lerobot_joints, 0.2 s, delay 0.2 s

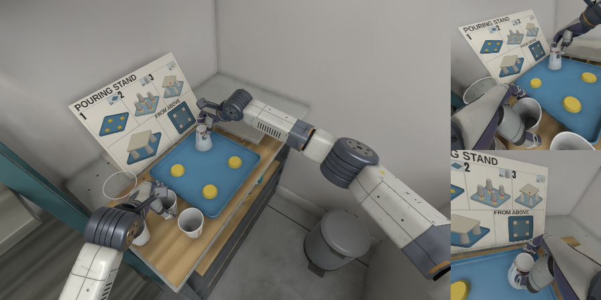R joints 77 27 -66 47 63 -52 48, 817 -231 956, 14 40 -91, 94 -34 0, 40, tips 15 17 125, 24 71 125, 6 73 125, -10 42 60, -21 40 54. L joints 66 26 -61 87 57 -63 51, 650 14 951, -7 -41 -91, -98 18 0, 80, tips 15 1 125, 23 -94 126, 6 -94 125, -10 -40 66, -21 -39 59. Torso joints 665. Base. Camera 320 50 1515, 51 -40 -77, -63 -78 -1
{"right_j1.pos": 77.3, "right_j2.pos": 26.9, "right_j3.pos": -66.1, "right_j4.pos": 47.4, "right_j5.pos": 62.6, "right_j6.pos": -52.3, "right_j7.pos": 47.7, "right_grip.pos": 42, "right_thumb_x.pos": 15.1, "right_thumb_y.pos": 17.0, "right_thumb_z.pos": 124.6, "right_index_x.pos": 23.6, "right_index_y.pos": 71.1, "right_index_z.pos": 125.2, "right_middle_x.pos": 6.3, "right_middle_y.pos": 72.9, "right_middle_z.pos": 125.4, "right_ring_x.pos": -9.7, "right_ring_y.pos": 41.9, "right_ring_z.pos": 59.6, "right_little_x.pos": -21.4, "right_little_y.pos": 40.3, "right_little_z.pos": 54.3, "left_j1.pos": 65.7, "left_j2.pos": 26.4, "left_j3.pos": -61.1, "left_j4.pos": 87.2, "left_j5.pos": 56.7, "left_j6.pos": -62.7, "left_j7.pos": 51.4, "left_grip.pos": 84, "left_thumb_x.pos": 14.9, "left_thumb_y.pos": 1.2, "left_thumb_z.pos": 124.5, "left_index_x.pos": 23.3, "left_index_y.pos": -94.0, "left_index_z.pos": 125.7, "left_middle_x.pos": 6.1, "left_middle_y.pos": -94.1, "left_middle_z.pos": 125.5, "left_ring_x.pos": -9.6, "left_ring_y.pos": -40.2, "left_ring_z.pos": 65.6, "left_little_x.pos": -21.5, "left_little_y.pos": -38.9, "left_little_z.pos": 59.3, "t1.pos": 664.9, "forward.pos": 0.0, "left.pos": 0.0, "turn_left.pos": 0.0}

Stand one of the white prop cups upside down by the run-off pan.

{"right_j1.pos": 76.8, "right_j2.pos": 26.5, "right_j3.pos": -66.0, "right_j4.pos": 46.7, "right_j5.pos": 62.5, "right_j6.pos": -51.7, "right_j7.pos": 47.3, "right_grip.pos": 26, "right_thumb_x.pos": 15.3, "right_thumb_y.pos": 23.8, "right_thumb_z.pos": 124.0, "right_index_x.pos": 23.1, "right_index_y.pos": 68.1, "right_index_z.pos": 124.6, "right_middle_x.pos": 6.2, "right_middle_y.pos": 69.4, "right_middle_z.pos": 124.6, "right_ring_x.pos": -9.7, "right_ring_y.pos": 42.0, "right_ring_z.pos": 59.4, "right_little_x.pos": -21.1, "right_little_y.pos": 40.3, "right_little_z.pos": 54.3, "left_j1.pos": 65.7, "left_j2.pos": 26.3, "left_j3.pos": -61.1, "left_j4.pos": 87.0, "left_j5.pos": 56.7, "left_j6.pos": -62.7, "left_j7.pos": 51.3, "left_grip.pos": 83, "left_thumb_x.pos": 15.0, "left_thumb_y.pos": 1.1, "left_thumb_z.pos": 124.5, "left_index_x.pos": 23.3, "left_index_y.pos": -94.2, "left_index_z.pos": 125.7, "left_middle_x.pos": 6.1, "left_middle_y.pos": -94.3, "left_middle_z.pos": 125.5, "left_ring_x.pos": -9.6, "left_ring_y.pos": -40.2, "left_ring_z.pos": 65.7, "left_little_x.pos": -21.3, "left_little_y.pos": -38.9, "left_little_z.pos": 59.3, "t1.pos": 664.9, "forward.pos": -0.1, "left.pos": 0.0, "turn_left.pos": 0.0}
